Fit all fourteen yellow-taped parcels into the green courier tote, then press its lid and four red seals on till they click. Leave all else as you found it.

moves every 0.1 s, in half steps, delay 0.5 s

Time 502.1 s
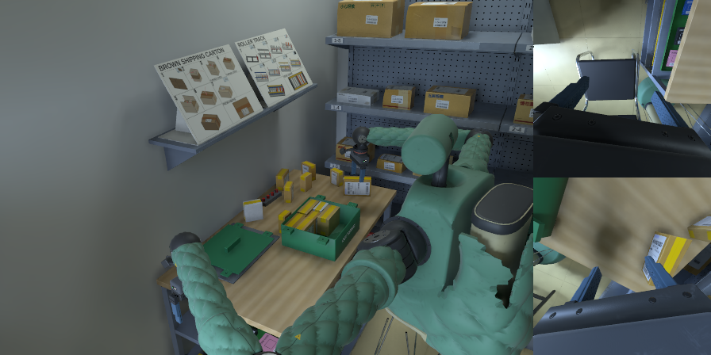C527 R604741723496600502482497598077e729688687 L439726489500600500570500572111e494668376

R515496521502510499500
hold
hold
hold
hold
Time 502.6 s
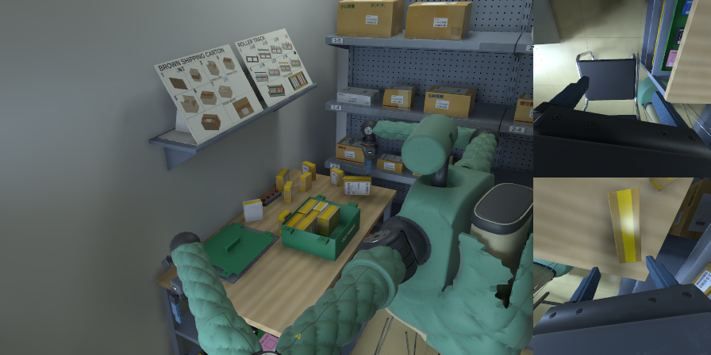C527 R619741744500600500512500599080e731687686 L439726490500600500570500572111e494668376

hold
R502498499
R497502500
R488510501500502500500
R474524501
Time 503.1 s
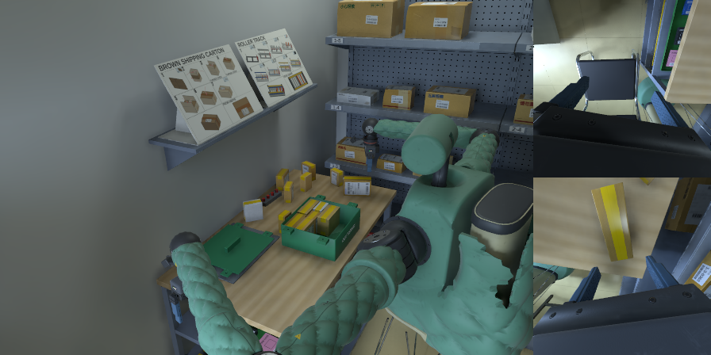C527 R620741746500600500515500599080e732687685 L439726490500600500570500572111e494668376

R462542505500504500500
R457558505500506500500
R465566503500506500500
R478558501e472510515
R493542500
R500522500
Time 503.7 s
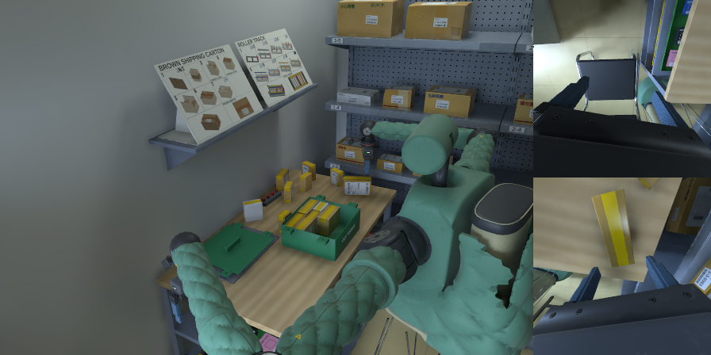C527 R615747747500600500516500599080e727689688 L439726489500600500570500572111e494668376

hold
R500500497
R499498498500500500463
hold
hold
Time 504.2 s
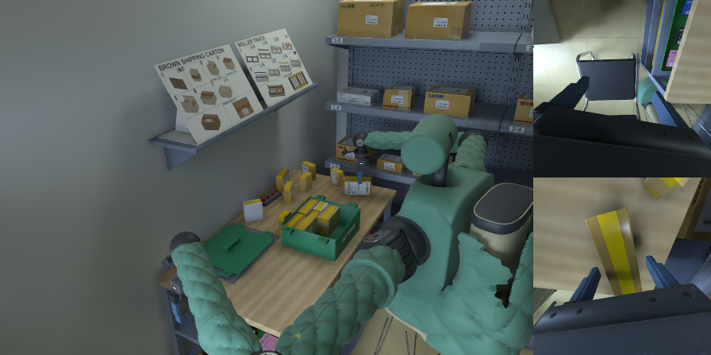C527 R610760748500600500519500598080e723692691 L439726490500600500570500572111e495667376

hold
hold
hold
hold
hold
